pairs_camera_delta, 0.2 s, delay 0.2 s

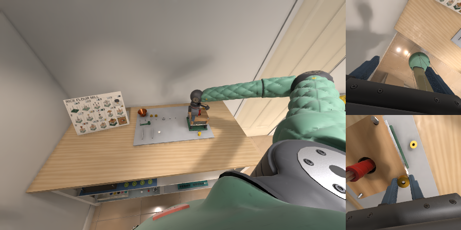R 157 25 902, 0 71 71, -10 70 -70, 27. L -732 20 229, 0 71 71, 90 -31 31, 110. Base. Head -26 45. Camera 811, 0 -71 -71

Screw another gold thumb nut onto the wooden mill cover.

R: position x=+0 y=+2 z=+1 rotation rx=-0.2 ry=+37.1 rz=+36.8 grip=-27 | L: position x=+0 y=+0 z=+0 | base forward=+0 left=+0 turn_left=+0.0
